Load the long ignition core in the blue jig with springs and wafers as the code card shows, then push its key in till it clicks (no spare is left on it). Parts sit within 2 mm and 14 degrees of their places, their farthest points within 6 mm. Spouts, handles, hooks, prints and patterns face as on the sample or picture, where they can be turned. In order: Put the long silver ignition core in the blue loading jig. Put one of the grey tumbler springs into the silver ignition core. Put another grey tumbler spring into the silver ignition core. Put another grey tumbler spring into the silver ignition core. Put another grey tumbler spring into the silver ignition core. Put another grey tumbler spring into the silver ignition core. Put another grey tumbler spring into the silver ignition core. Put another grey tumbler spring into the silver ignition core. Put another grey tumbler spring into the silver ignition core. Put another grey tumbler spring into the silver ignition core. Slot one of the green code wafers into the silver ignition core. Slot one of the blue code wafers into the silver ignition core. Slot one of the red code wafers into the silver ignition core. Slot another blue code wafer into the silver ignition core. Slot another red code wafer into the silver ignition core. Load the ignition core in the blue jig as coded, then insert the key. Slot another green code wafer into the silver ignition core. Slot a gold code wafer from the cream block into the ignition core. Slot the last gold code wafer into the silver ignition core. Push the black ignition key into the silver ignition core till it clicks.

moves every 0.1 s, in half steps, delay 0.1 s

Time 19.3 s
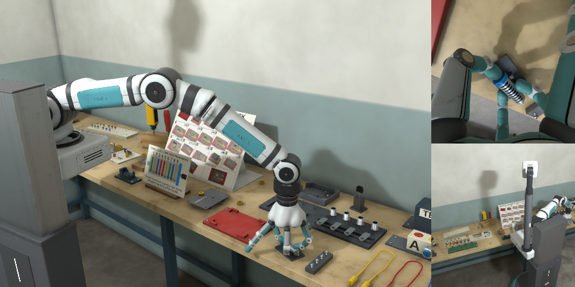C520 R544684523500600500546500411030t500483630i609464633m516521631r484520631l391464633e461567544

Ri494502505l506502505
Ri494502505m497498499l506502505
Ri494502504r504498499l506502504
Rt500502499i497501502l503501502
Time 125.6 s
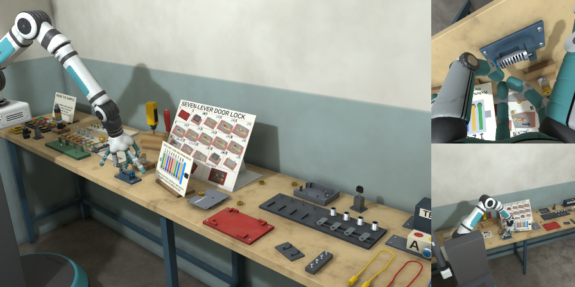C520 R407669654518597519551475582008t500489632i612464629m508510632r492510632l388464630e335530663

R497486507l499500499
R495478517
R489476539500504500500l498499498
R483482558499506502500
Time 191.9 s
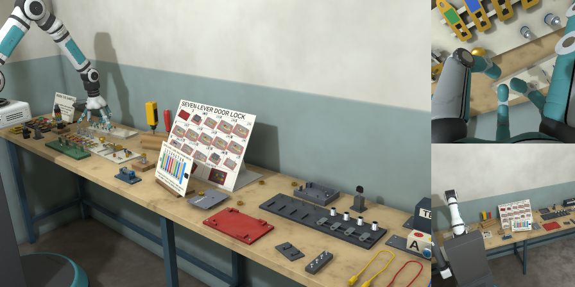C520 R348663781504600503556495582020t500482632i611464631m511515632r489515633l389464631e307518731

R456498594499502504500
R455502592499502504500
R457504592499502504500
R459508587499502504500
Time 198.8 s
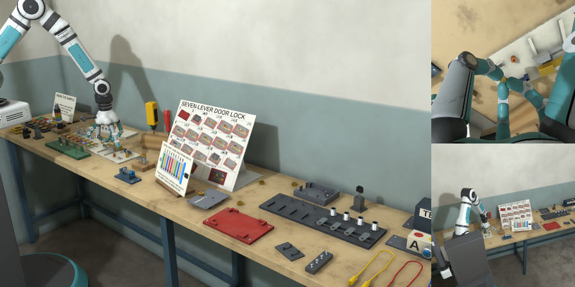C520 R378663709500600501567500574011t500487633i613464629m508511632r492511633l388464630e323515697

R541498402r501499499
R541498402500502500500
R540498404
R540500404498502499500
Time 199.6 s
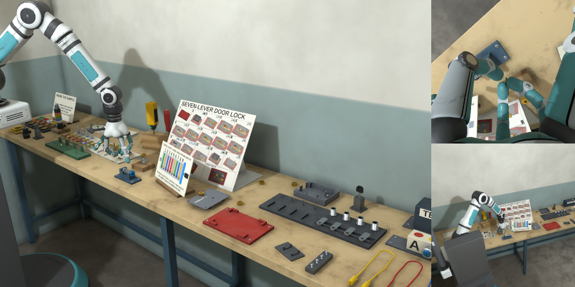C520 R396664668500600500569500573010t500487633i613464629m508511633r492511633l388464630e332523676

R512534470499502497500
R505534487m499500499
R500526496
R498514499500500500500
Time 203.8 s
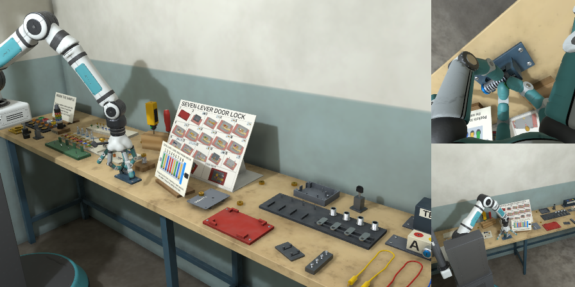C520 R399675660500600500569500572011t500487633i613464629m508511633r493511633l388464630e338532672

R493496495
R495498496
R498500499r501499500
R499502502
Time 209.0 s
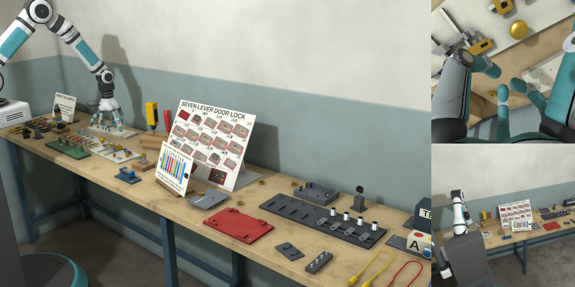C520 R366663767500600499562500578021t500482633i613464629m511515633r489515633l388464630e316522726

R462502601502496501500
R464508595
R464514589
R470522576
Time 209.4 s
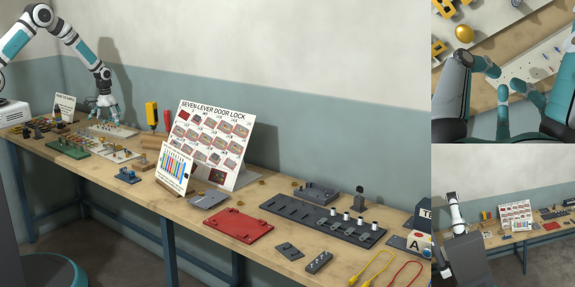C520 R358664789500600499561500580021t500482633i613464629m511515633r489515633l388464630e312527737

R477528564502498501500
R485534543
R490534526
R493530512
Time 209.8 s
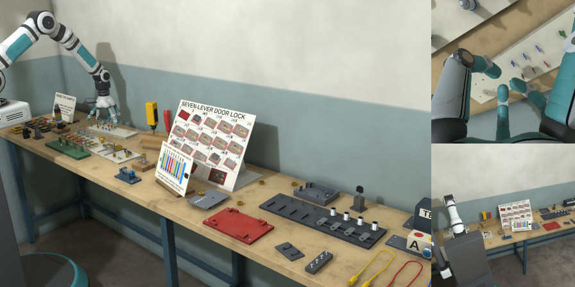C520 R353671804500600499560501580021t500482633i613464629m511515633r489515633l388464630e311535746

R497522507
R499512502
hold
hold
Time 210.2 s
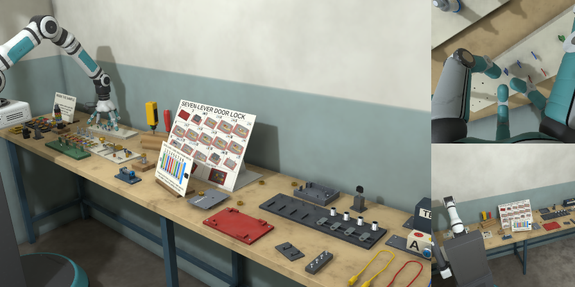C520 R352676806500600500560500580021t500482633i613464629m511515633r489515633l388464630e312539749

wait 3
R501498496
R502498494
hold
hold
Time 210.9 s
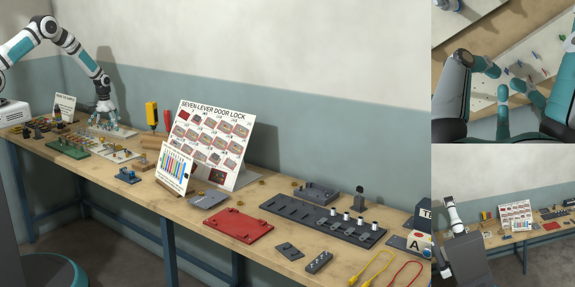C520 R352676806500600500560500580021t500482633i613464629m511515633r489515633l388464630e312539748

hold
R497506497
R493514495
R493520495
R495522496
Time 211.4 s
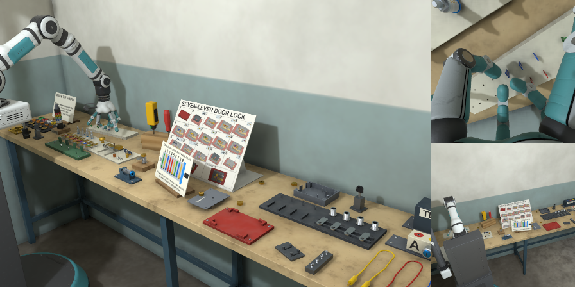C520 R352677806500600500560500580021t500482633i613464629m511515633r489515633l388464630e312540749

R497520497
R499512497
R501504498
hold
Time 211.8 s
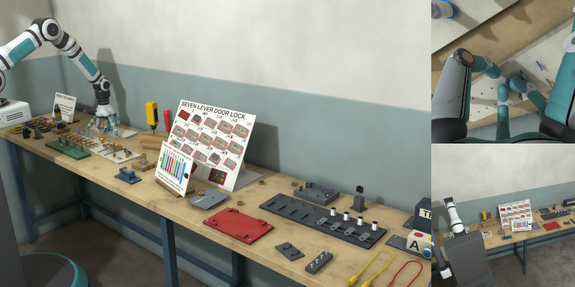C520 R351682805500600500560500580021t500482633i613464629m511515633r489515633l388464630e312542750

hold
Rt500502500m499498500r501498500
R499500497t500505500m497496500r503496500
Rt500501500m500499500r501499500
Rt500501499i498501502m499498499r501498499l502500502
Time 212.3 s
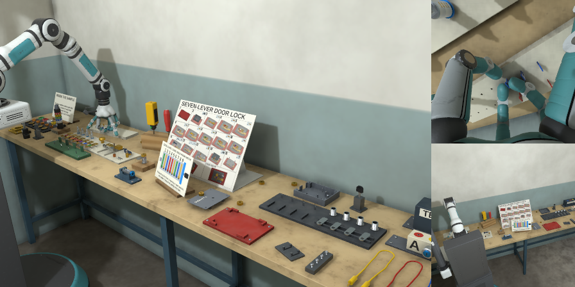C520 R351682805500600500560500580015t500485633i613464629m509513633r490513633l388464630e313543750

Rt500501500i500499500m499498500r501499500l499500499
Rt500502499i499500501m499499499r501499499l501500500
R501496498i497501502l502501501
R501492498i496502504m499499499r501499499l501500501
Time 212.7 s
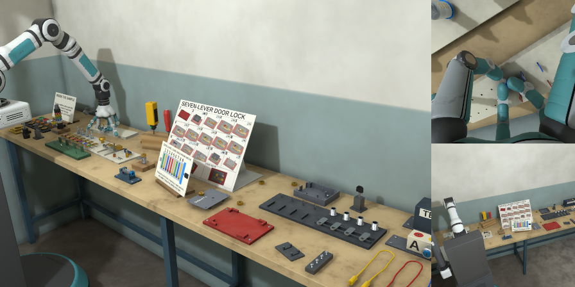C520 R351682805500600500560500580013t500486632i612463629m509511633r491512633l389464631e312543750

R501484498i496502504
R501472492i497501503l498499499
R504458484
R510446470i499500500
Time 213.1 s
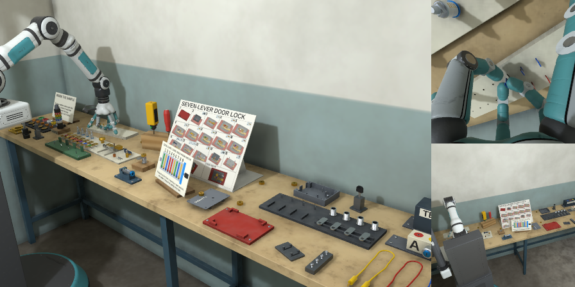C520 R351678805500600500560500580011t500486631i607465634m508511632r492511632l392465633e312540749

R516438455l503501502
R523444432500502500500i499500500
R529456412i499500501
R533472401
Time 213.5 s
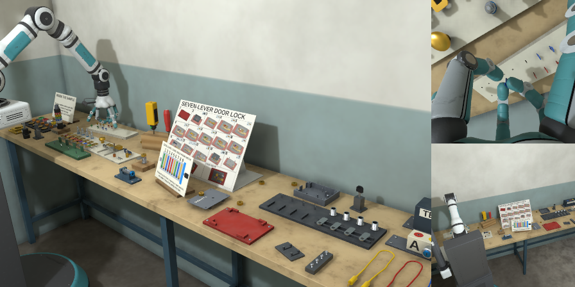C520 R355666793500600500561500580011t500486631i606466634m508511632r492511632l394465635e311530741

R534482399500502500500
R534490399
R535494397498502499500
R535498397498504499500
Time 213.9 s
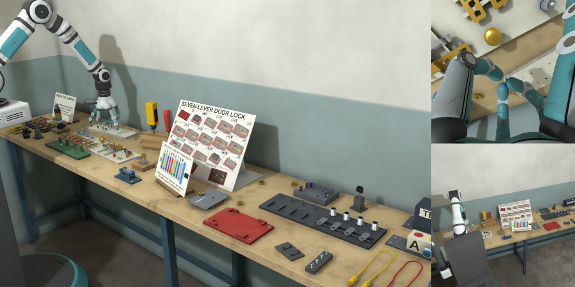C520 R362663772500600501561499579011t500486631i605466635m508511632r492511632l394465635e314522729

R534498399
R532500399
R534498399498502499500
R535498397498504499500
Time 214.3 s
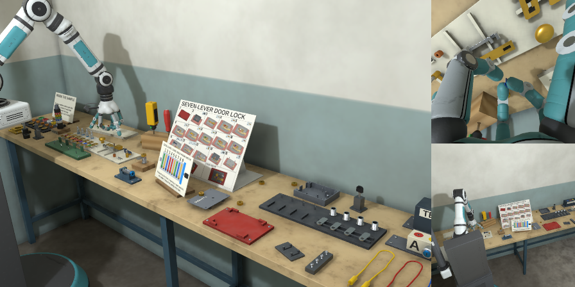C520 R370663750500600501563499578011t500486631i605466635m508511632r492511632l394465635e318518719

R535498397500504500500
R532498399500504500500
R534498399
R534498399498502499500
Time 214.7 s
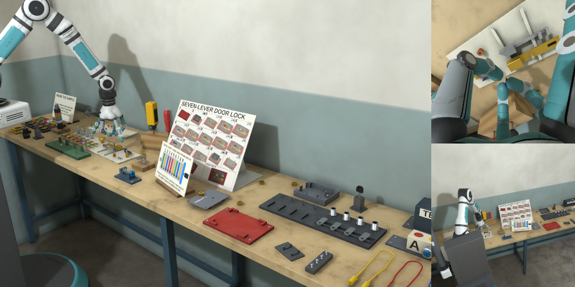C520 R377663728500600501565499576011t500486631i605466635m508511632r492511632l394465635e322517708

R534500399498504499500
R532500399
R532498399498502499500
R532498399498502499500
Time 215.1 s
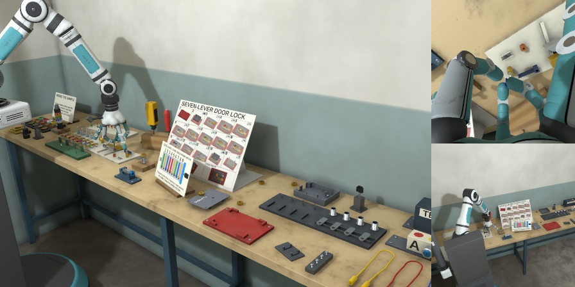C520 R384663709500600500566500575011t500486631i605466635m508511632r492511632l394465635e326518697

R531498400500504500500
R531498400
R534498399498502499500
R531500400498502499500
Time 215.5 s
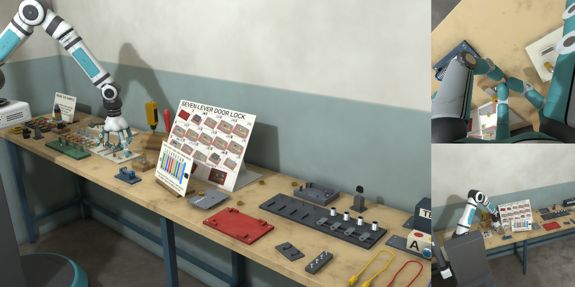C520 R392663684500600501568500573011t500486631i605466635m508511632r492511632l394465635e329520686

R530502402498502499500
R530504409
R526510420498502499500
R516522444
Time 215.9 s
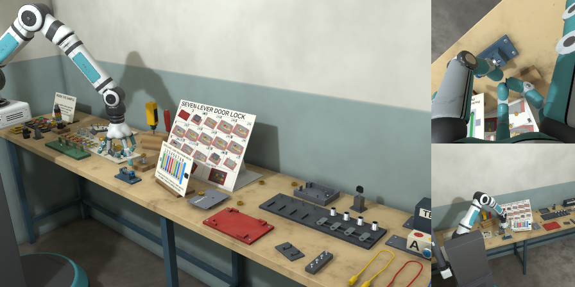C520 R400664664500600500569500573011t500486631i605466635m508511632r492511632l394465635e333524676

R508534469
R503534488
R500526496
R500512500
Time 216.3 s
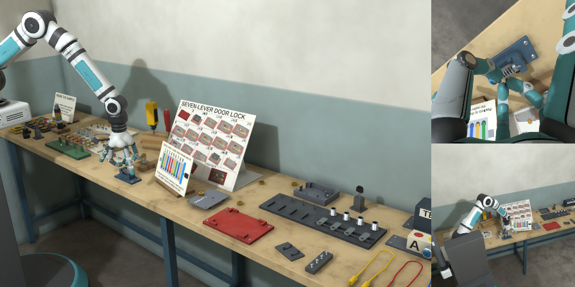C520 R402671657500600500569500572011t500486631i605466635m508511632r492511632l394465635e337530671

hold
R497498501
hold
hold
hold
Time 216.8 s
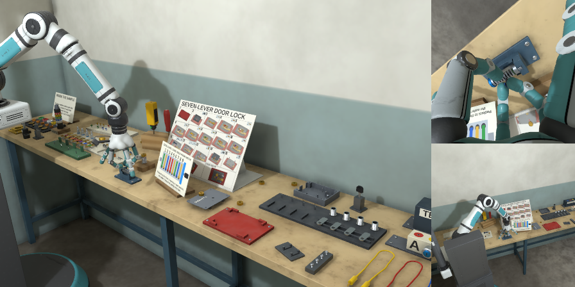C520 R402672657500600500569500572011t500486631i605466635m508511632r492511632l394465635e338531671

R497498503
hold
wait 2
R497506501
R498512499
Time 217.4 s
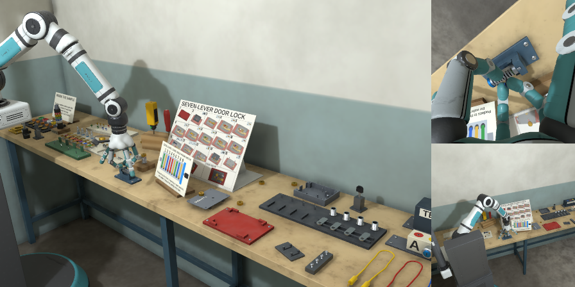C520 R401672658500600500569500572011t500486631i605466635m508511632r492511632l394465635e338531671

R498508499
R498502499
R495500502
hold
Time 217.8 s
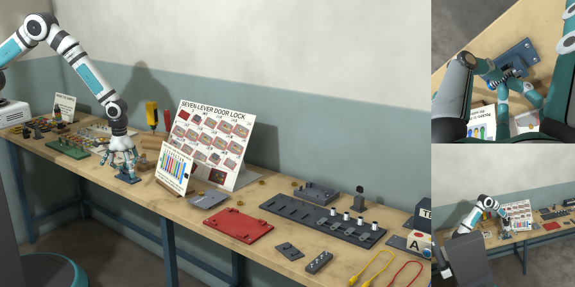C520 R402674657500600500569500572011t500486631i605466635m508511632r492511632l394465635e338532671

hold
R497500501
R497500503
hold
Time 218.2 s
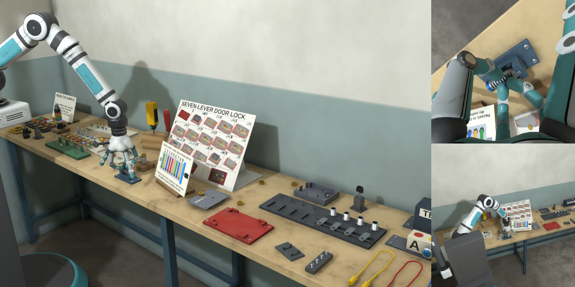C520 R401675658500600500569500572011t500486631i605466635m508511632r492511632l394465635e338532671

hold
R497498501
hold
R500498500
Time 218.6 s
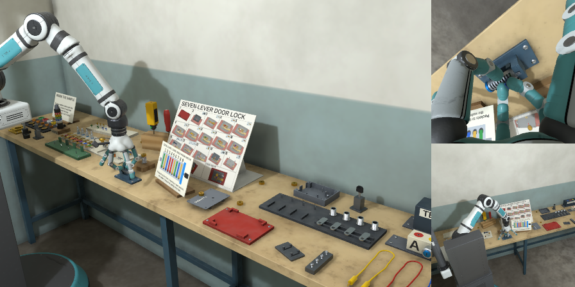C520 R401675658500600500569500572011t500486631i605466635m508511632r492511632l394465635e338532671

R501500498
R501500496
R499500497
R497502501
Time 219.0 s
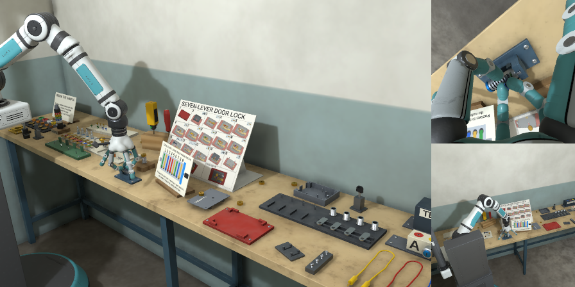C520 R401675658500600500569500572011t500486631i605466635m508511632r492511632l394465635e339533671

hold
hold
hold
hold
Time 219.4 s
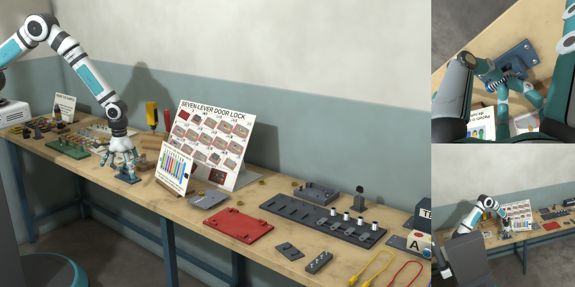C520 R401675658500600500569500572011t500486631i605466635m508511632r492511632l394465635e339533671

R496498499i501500499m500501500
R495496496t500498501i504499497m501502501r499502501l497499498
R500486496t500496501i506498495m502504501r498503501l494498495
R509474495t500496501i506498495m502504501r498503501l494498495
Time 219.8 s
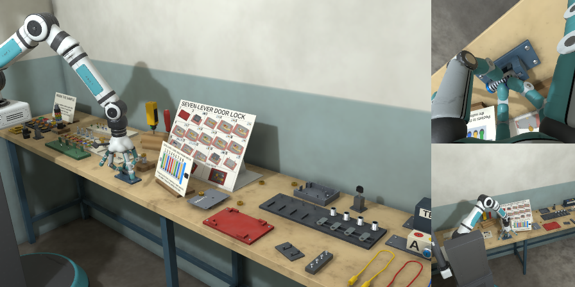C520 R401675657500600500569500572013t500485632i608465634m509512632r491512632l392465634e339533671

R521470491
R529474488m501501500
R528480490l499500499
R518486492
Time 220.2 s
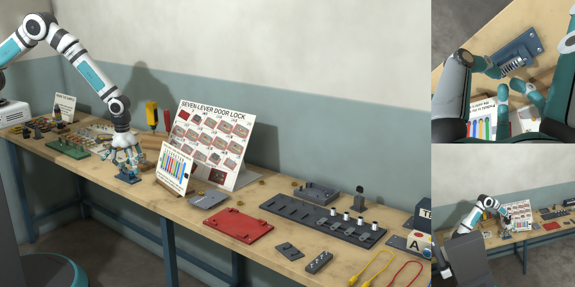C520 R406670655500600500569500572020t500482633i613463629m510515633r490514633l388463630e338532670

R508492497
hold
hold
hold
R495488507
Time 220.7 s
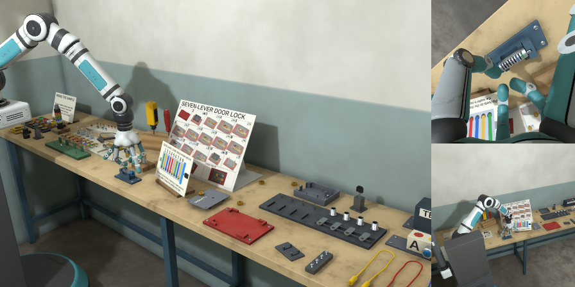C520 R408668655500600500569500572020t500482633i613463629m510515633r489514633l387463629e338533670

R493478519
R488476536500498500500
R480482555
R475486574
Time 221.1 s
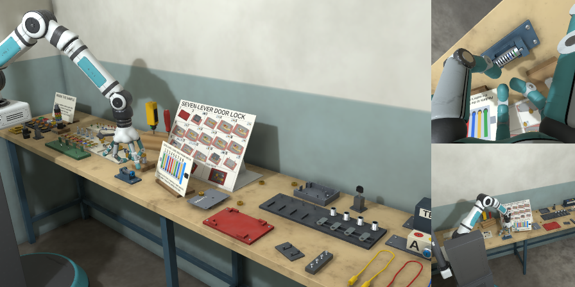C520 R407665659500600500569500573020t500482633i613463629m510515633r489514633l387463629e337530672

R471490590
R468492597502498501500
R466496601
R466498601500498500500
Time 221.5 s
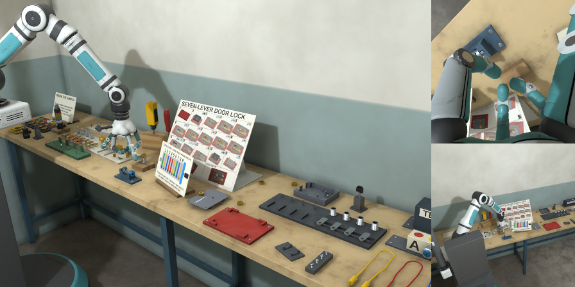C520 R401663677500600500568500573020t500482633i613463629m510515633r489514633l387463629e333524681

R466498601500498500500
R466496601
R466498601502496501500
R466498601
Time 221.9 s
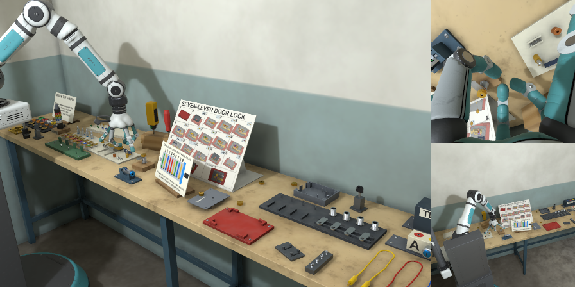C520 R394663699500600499567501574020t500482633i613463629m510515633r489514633l387463629e330521692

R466498601
R466498601501498498500
R466498601501496498500
R466498601502496501500
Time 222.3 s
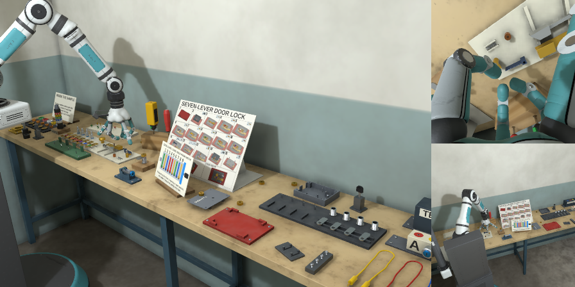C520 R387663721500600499566500575020t500482633i613463629m510515633r489514633l387463629e327520704

R466498601
R467498599502498501500
R467498599
R466498601502496501500
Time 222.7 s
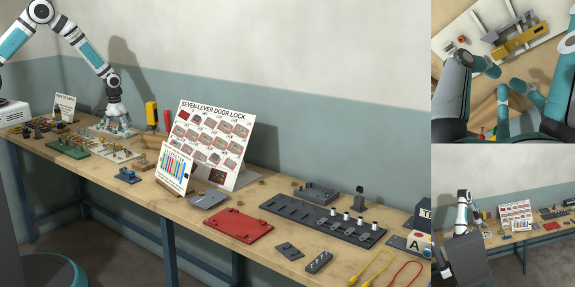C520 R380663743500600500564500577020t500482633i613463629m510515633r489514633l387463629e323521714

R468498601
R467500599500498500500
R467500599500498500500
R467498599
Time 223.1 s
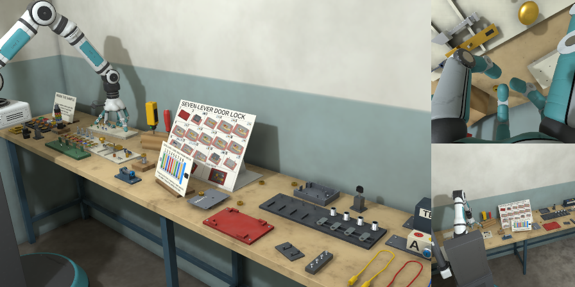C520 R373663765500600499563500578020t500482633i613463629m510515633r489514633l387463629e320524725

R469498600502498501500
R469500600
R467504599503498499500
R469510593503496499500
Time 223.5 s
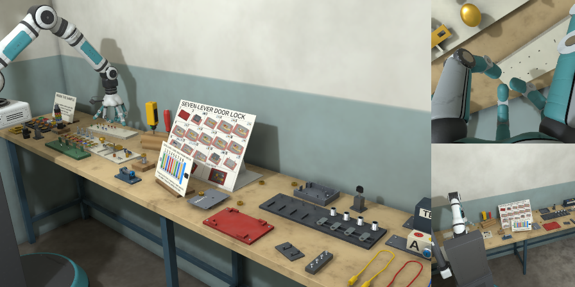C520 R366663788500600499562501579020t500482633i613463629m510515633r489514633l387463629e316529736

R472514586
R475522574
R480528561
R486532540
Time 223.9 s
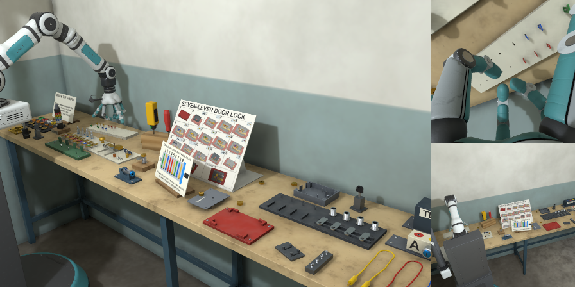C520 R360667807500600500560500580020t500482633i613463629m510515633r489514633l387463629e313537746

R492534525
R497530514
R498522506
R499510502
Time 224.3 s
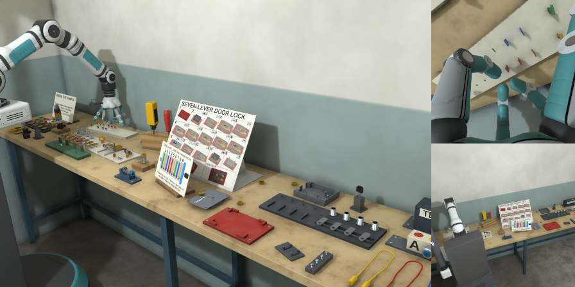C520 R358674814500600500560500580020t500482633i613463629m510515633r489514633l387463629e313545751

hold
hold
hold
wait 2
R502498494
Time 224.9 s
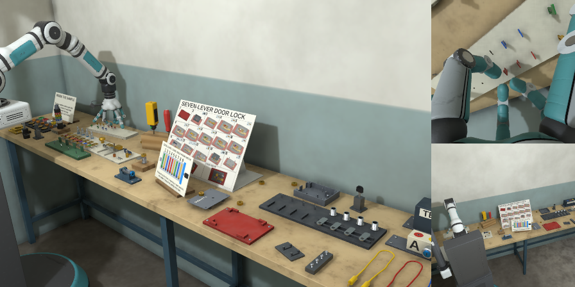C520 R358676814500600500560500580020t500482633i613463629m510515633r489514633l387463629e314546751

hold
hold
hold
R497506497
R493514495
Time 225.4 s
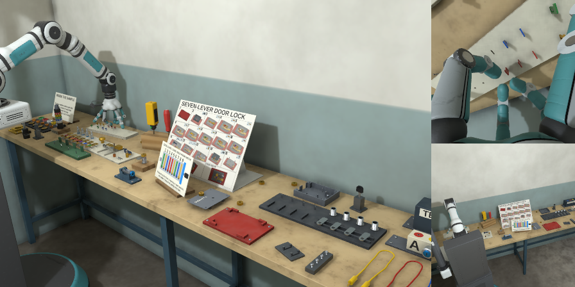C520 R358676814500600500560500580020t500482633i613463629m510515633r489514633l387463629e314546751

R493520495
R495520496
R497518497
R499514497
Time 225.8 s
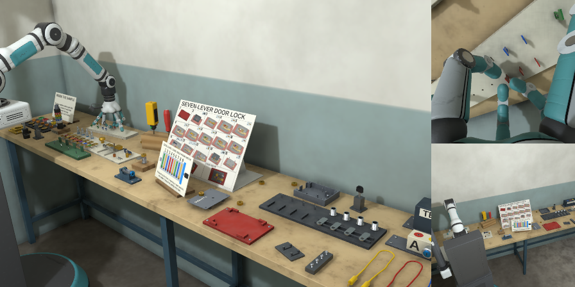C520 R357680814500600500560500580020t500482633i613463629m510515633r489514633l387463629e314548752

R501506498
hold
hold
Rt500502500m499498500r501498500
Rt500505500m497496500r503496500
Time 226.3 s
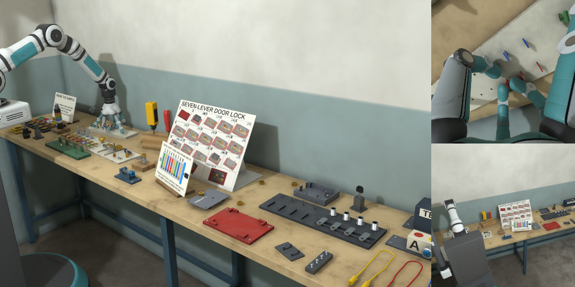C520 R357682813500600500560500580020t500482633i613463629m510515633r489514633l387463629e314549753

Rt500501499i499500501m499499499r501499499l502500502
Rt500501500i500500499m499499500r501499500l499500500
Rm500499500r501499500
Rt500502499i499500501m499499499r501498499l501501501
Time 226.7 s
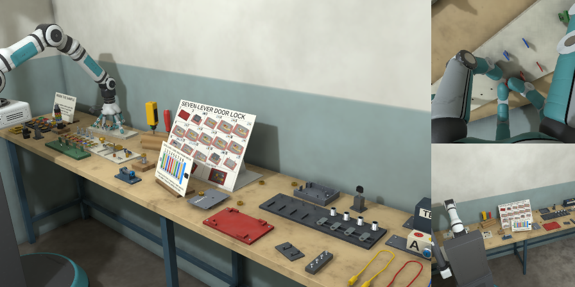C520 R357682813500600500560500580014t500485632i612464630m509512632r491512633l387463629e314549753

Rt500501500i502499498m499499500r501499500l500500499
R501492498t500501499m499499499r501499499l499500499
R501484496i501500499l500500499
R501470492i500501500l500499500
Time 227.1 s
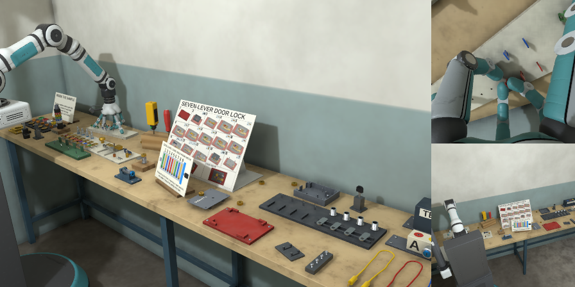C520 R357682813500600500560500580012t500486632i610464632m508511632r492511633l390465632e314549753

R502458484i499501501l500499500
R509444467l499500499
R514438448
R522444425
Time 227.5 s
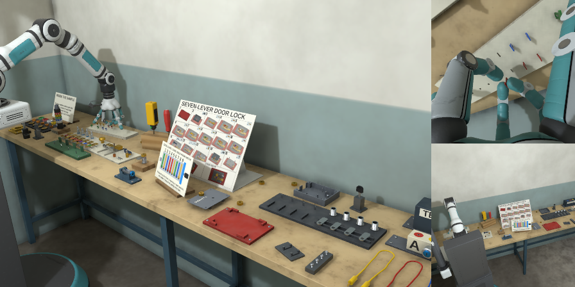C520 R358673810501600500560499580011t500487631i607465634m508511632r492510632l391464633e313541749

R527458405499502502500l502500501
R530472398l503501502
R531482396498502499500
R530492393498502499500
